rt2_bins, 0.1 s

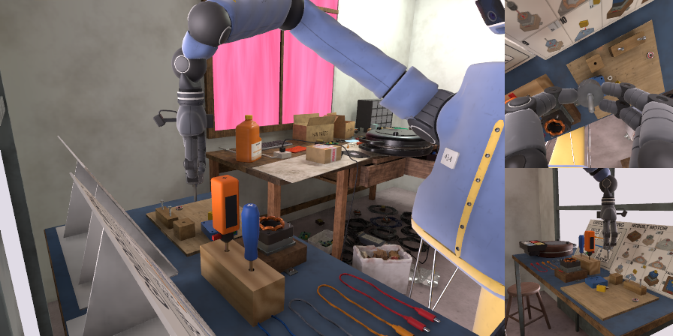R 778 -91 179, 1 -4 -100, 4 -100 4, 34, tips 0 -28 158, 15 28 160, -15 28 160. Base. Camera 686 665 401, -6 -96 -26, -100 7 0

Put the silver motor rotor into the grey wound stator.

0 112 136 128 128 128 128 224 128 128 128 128 128 128 128 128 128 128 128 128
